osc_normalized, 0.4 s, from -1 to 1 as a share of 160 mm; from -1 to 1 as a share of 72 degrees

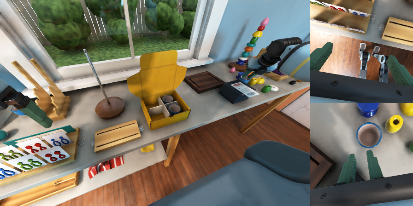R 551 -746 88, 35 -25 -90, -59 -81 0, 23. L 442 228 215, 0 0 -100, 0 -100 0, 110. Base. Head -20 46. Camera 222 -28 423, 66 -24 -72, -34 -94 0

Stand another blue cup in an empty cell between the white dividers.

[0.037, -0.027, -0.011, -0.003, -0.004, 0.000, 0.59, 0.000, 0.000, 0.000, 0.000, 0.000, 0.000, -1.00, 0.000, 0.000, 0.000, 0.000, 0.000]
